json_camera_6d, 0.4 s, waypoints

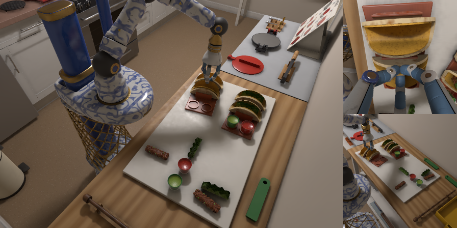R 178 -168 1079, -8 78 63, 61 53 -59, 3, tips 0 -8 147, 8 4 147, -10 7 148. Base. Camera 785, 1 -67 -74
{"arm": {"position": [0.178, -0.168, 1.079], "rotation": [0.788, -0.338, 0.514, 0.611, 0.533, -0.586], "gripper": 0.003, "thumb": [0.000, -0.008, 0.147], "index": [0.008, 0.004, 0.147], "middle": [-0.010, 0.007, 0.148]}, "base": [0.000, 0.000, 0.000]}

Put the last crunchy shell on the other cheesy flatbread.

{"arm": {"position": [0.178, -0.171, 1.075], "rotation": [0.788, -0.337, 0.515, 0.611, 0.533, -0.586], "gripper": 0.017, "thumb": [0.000, -0.018, 0.147], "index": [0.016, 0.008, 0.146], "middle": [-0.017, 0.010, 0.147]}, "base": [0.000, 0.000, 0.000]}
